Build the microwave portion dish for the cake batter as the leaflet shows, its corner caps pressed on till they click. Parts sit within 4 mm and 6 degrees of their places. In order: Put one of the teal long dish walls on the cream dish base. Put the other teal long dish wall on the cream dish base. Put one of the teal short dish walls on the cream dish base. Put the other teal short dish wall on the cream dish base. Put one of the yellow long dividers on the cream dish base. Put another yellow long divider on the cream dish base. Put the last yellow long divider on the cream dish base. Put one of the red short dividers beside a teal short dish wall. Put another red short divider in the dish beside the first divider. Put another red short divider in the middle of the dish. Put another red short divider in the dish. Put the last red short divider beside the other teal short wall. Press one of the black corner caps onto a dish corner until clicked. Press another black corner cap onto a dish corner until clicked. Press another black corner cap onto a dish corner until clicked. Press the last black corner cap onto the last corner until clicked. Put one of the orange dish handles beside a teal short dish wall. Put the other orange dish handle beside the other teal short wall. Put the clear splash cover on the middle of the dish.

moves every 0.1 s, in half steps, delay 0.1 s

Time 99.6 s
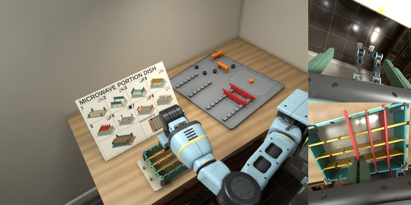C544 R494710386500600501586499551003e534663321 L603668244500600501435499576110e669633208

R500532500
R500532500
R500532500
R500528500
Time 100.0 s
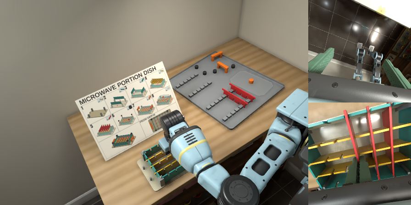C544 R494717386500600501586499551003e534667320 L603668244500600501435499576110e669633208

R500520500
R500512500
hold
hold
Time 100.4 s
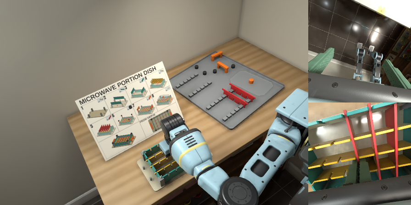C544 R494720386500600501586500551003e534670320 L603668244499600501435499576110e669633208

R500500500
hold
hold
hold
R500500500500500500511
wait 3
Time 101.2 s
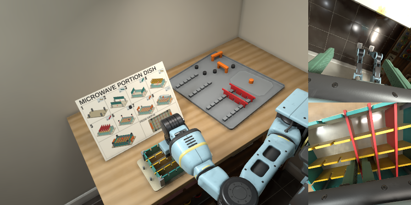C544 R494721386500600501586499551014e534670320 L603668244500600501435499576110e669633208

hold
hold
R500488500
R500470500
R504442504
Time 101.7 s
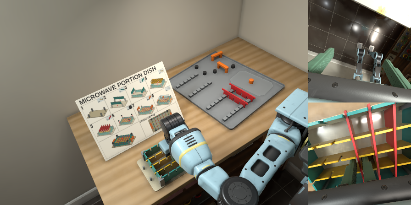C544 R494719386500600501586499551014e534670320 L603668244500600501435499576110e669633208

R515426515
R546442544
R576474574e476472528
R590492589500496498500e467476539
